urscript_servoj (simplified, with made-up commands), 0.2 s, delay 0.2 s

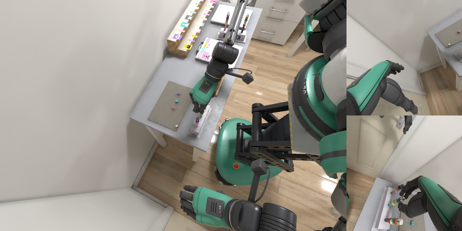R joints 116 35 -116 120 79 -36 31, 401 32 962, 0 0 -100, 48 88 0, 16, tips 15 31 124, 24 63 125, 6 62 125, -10 41 61, -22 40 56. L joints -4 41 35 143 54 -102 16, 355 347 1017, 0 0 -100, -100 0 0, 96, tips 15 12 123, 21 -106 124, 4 -106 125, -13 -107 122, -28 -104 102. Torso joints 270. Base. Camera 405 320 1537, 17 -36 -92, -97 -22 -10
right: servoj([2.0248, 0.6063, -2.0271, 2.0960, 1.3739, -0.6275, 0.5371])
right: rq_move(212)
right: set_thumb([0.015, 0.031, 0.124])
right: set_index([0.024, 0.063, 0.125])
right: set_middle([0.006, 0.062, 0.125])
right: set_ring([-0.010, 0.041, 0.061])
right: set_little([-0.022, 0.040, 0.056])
left: servoj([-0.0774, 0.7190, 0.6116, 2.4913, 0.9352, -1.7742, 0.2718])
left: rq_move(0)
left: set_thumb([0.015, 0.012, 0.123])
left: set_index([0.021, -0.106, 0.124])
left: set_middle([0.004, -0.106, 0.125])
left: set_ring([-0.013, -0.107, 0.122])
left: set_little([-0.028, -0.104, 0.102])
set_torso([0.270])
set_base([0.000, 0.000, 0.0000])

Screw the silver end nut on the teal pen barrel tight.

right: servoj([1.7462, 0.6225, -1.7405, 1.8649, 1.9293, -0.8597, -0.5745])
right: rq_move(210)
right: set_ring([-0.010, 0.039, 0.065])
right: set_little([-0.022, 0.040, 0.058])
left: servoj([-0.0720, 0.7219, 0.6157, 2.4923, 0.9408, -1.7796, 0.2737])
set_torso([0.268])
